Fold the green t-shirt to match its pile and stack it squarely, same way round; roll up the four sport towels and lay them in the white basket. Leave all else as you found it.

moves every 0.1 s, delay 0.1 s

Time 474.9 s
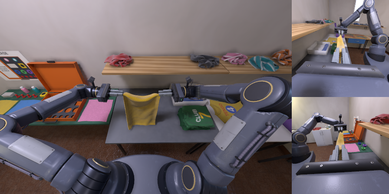C548 R516605351400506501501499600008e578550290 L463605351600505499499500400008e376580282 E500548

L502496499501500499500
hold
R500500498500500501500
hold
hold
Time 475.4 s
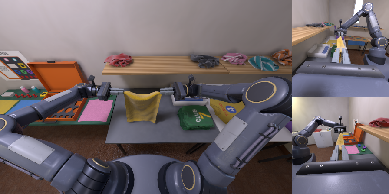C548 R517603351400504501501500600008e578550290 L464603351600504500500501400008e376580282 E500548

hold
hold
hold
hold
hold
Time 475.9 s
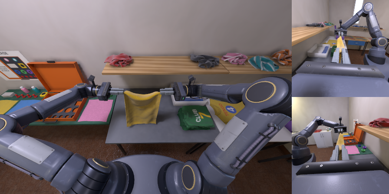C548 R517603351400504501501500600008e578550290 L464603351600504500500501400008e376580282 E500548

hold
hold
hold
hold
hold
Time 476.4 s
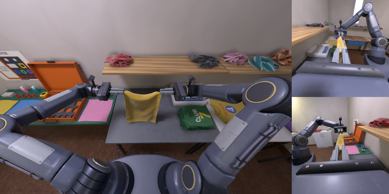C548 R517603351400504501501500600008e578550290 L464603351600504500500501400008e376580282 E500548

hold
hold
hold
hold
hold
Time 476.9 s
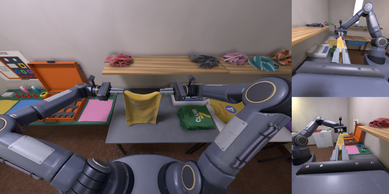C548 R517603351400504501501500600008e578550290 L464603351600504500500501400008e376580282 E500548

hold
hold
hold
hold
hold
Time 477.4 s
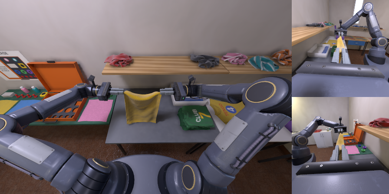C548 R517603351400504501501500600008e578550290 L464603351600504500500501400008e376580282 E500548

hold
hold
hold
hold
hold
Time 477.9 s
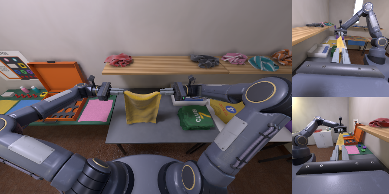C548 R517603351400504501501500600008e578550290 L464603351600504500500501400008e376580282 E500548

hold
hold
hold
hold
hold
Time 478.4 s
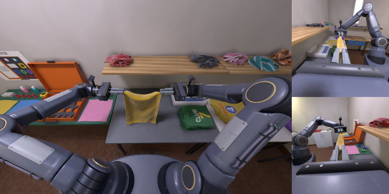C548 R517603351400504501501500600008e578550290 L464603351600504500500501400008e376580282 E500548

hold
hold
hold
hold
hold
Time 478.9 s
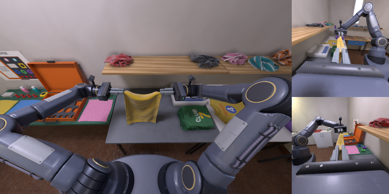C548 R517603351400504501501500600008e578550290 L464603351600504500500501400008e376580282 E500548

hold
hold
hold
hold
hold
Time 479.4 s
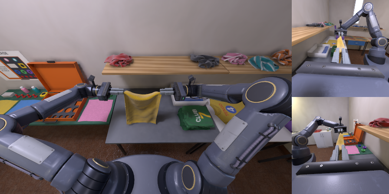C548 R517603351400504501501500600008e578550290 L464603351600504500500501400008e376580282 E500548

hold
hold
R501498499 L499499499500500499500
R502498500500500501500 L498498499
R503497500500500502500 L498497499500500498500
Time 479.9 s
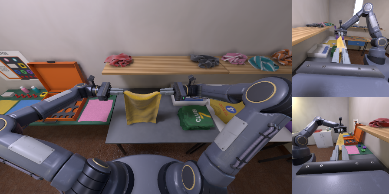C548 R518603351400504501501500600008e578550290 L464603351600503500499501400008e376581282 E500548

R504497500500500503500 L498496499500500497500
R505496499500500504500 L497496499500500497500
R505496499500500504500 L496496499499500497500
R504497500 L497497499499500497500
R503498500500499502500 L498498499500500498500
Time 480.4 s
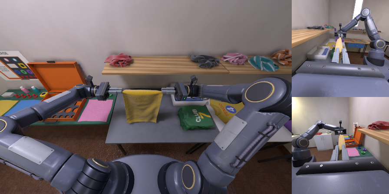C548 R520601351400498501501500600008e579551291 L462601351600497500500499400008e374583281 E500548

hold
hold
L500499499
hold
hold
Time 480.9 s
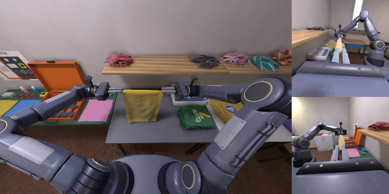C548 R520601351400497500500500600008e580552292 L462601351600497499499500400008e374583281 E500548

hold
hold
hold
hold
hold
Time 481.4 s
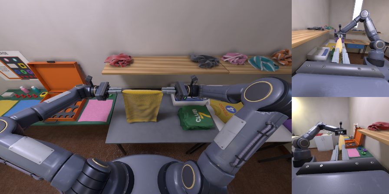C548 R520601351400497500500500600008e580552292 L462601351600497500500500400008e374583281 E500548

hold
hold
hold
hold
hold
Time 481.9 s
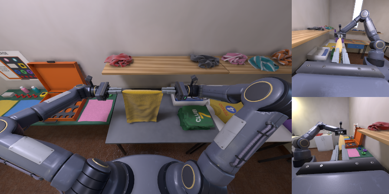C548 R520601351400497500500500600008e580552292 L462601351600497500500500400008e374583281 E500548

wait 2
R501499498489500500500 L500499499489500500500
R501499498478500500500 L500499499478501500500
R501499499474499500500e495498502 L500499499474501500500
R501500499474499500500 L499499499474501500500
R501500499474499500500 L499499499474501500500
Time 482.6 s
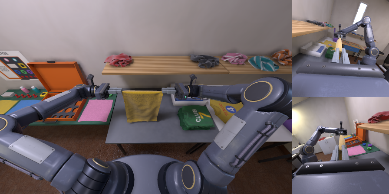C548 R520601351400497500499526597008e579551292 L462601351600497500499474403008e376580282 E500548

R501499499474499500500 L500500499474501500500
R501499499474499500500 L500499499474501500500
R501499499474499500500 L500499498474501500500
R501499499474499499500 L500499499474501500500
R501499499474499499500 L500500499474501500500
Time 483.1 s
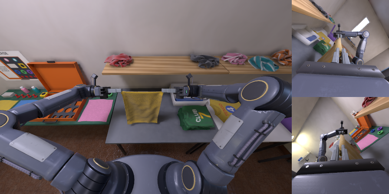C548 R520601351400497500498572569008e577551292 L462601351600497499497428431007e380574283 E500548

R501500499474499500500 L500499499475501500500
R501500498474500500500 L500499498474500500500
R501499498475500500500 L500499499474500500500
R501499499474499500500 L500500498474501500500
R501499500474499500500 L500500499474501500500
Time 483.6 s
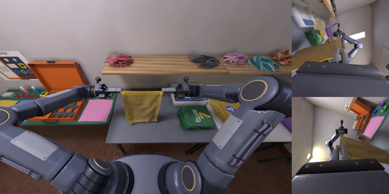C548 R520601351400497501497595532001e577550292 L462601351600497500497405469007e383570283 E500548

R500500499476499500500 L500499499476501500500
R500499498485499500500 L500498499486501500500
L500499499
L501500499500500500490
hold
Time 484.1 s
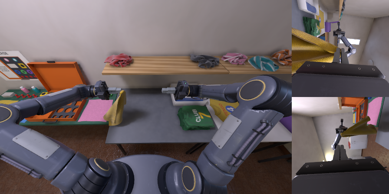C548 R520601351400497500497600499000e576550292 L462601351600497499497400501004e385568284 E500548

R500499499500500500500
L500499499
hold
hold
hold
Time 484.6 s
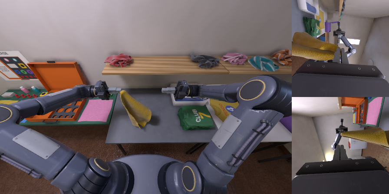C548 R520601351400497500497600499000e576550292 L462601351600497500497400501003e385568284 E500548

hold
hold
hold
hold
hold
